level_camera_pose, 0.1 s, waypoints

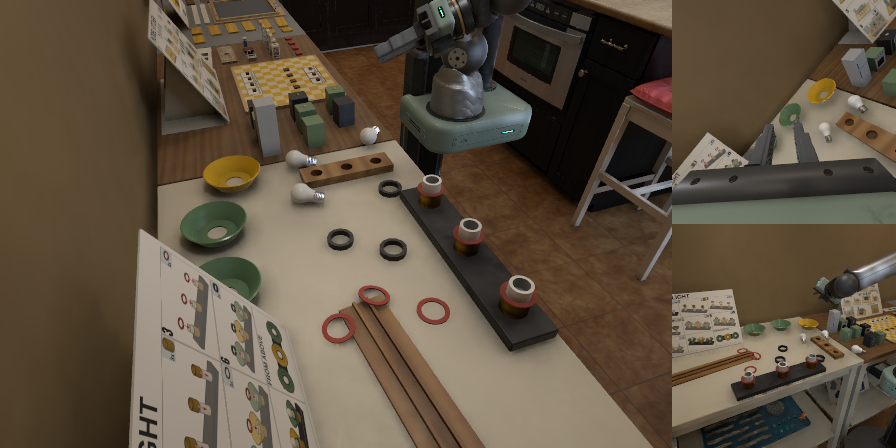R 73 277 777, -91 41 -5, 21 56 80, 24. Base. Camera 1424, -2 65 76, 100 3 0
R518569444409541495521556580024 B500500500

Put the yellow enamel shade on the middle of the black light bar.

R517568443408540498525560576024
